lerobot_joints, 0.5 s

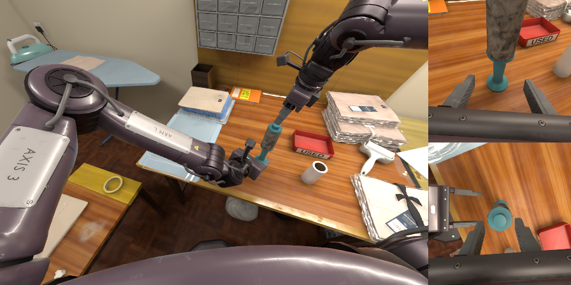R joints -25 132 35 109 -64 36 92, 483 -265 1049, 13 16 -98, 77 -63 0, 46. L joints 103 0 -125 109 -10 -44 127, 437 -208 888, 55 -66 -50, -77 -64 0, 75. Torso joints 664. Camera 131 -10 1370, 63 -6 -77, -10 -99 0
{"right_j1.pos": -25.0, "right_j2.pos": 131.8, "right_j3.pos": 35.1, "right_j4.pos": 108.9, "right_j5.pos": -63.8, "right_j6.pos": 36.2, "right_j7.pos": 92.4, "right_grip.pos": 41, "left_j1.pos": 102.8, "left_j2.pos": 0.0, "left_j3.pos": -124.8, "left_j4.pos": 108.6, "left_j5.pos": -9.7, "left_j6.pos": -43.9, "left_j7.pos": 127.3, "left_grip.pos": 68, "t1.pos": 663.7}

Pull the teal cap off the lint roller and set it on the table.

{"right_j1.pos": -27.0, "right_j2.pos": 130.8, "right_j3.pos": 34.4, "right_j4.pos": 110.3, "right_j5.pos": -61.9, "right_j6.pos": 33.3, "right_j7.pos": 93.2, "right_grip.pos": 41, "left_j1.pos": 97.0, "left_j2.pos": -6.7, "left_j3.pos": -126.4, "left_j4.pos": 94.4, "left_j5.pos": -6.7, "left_j6.pos": -39.1, "left_j7.pos": 124.5, "left_grip.pos": 52, "t1.pos": 664.2}
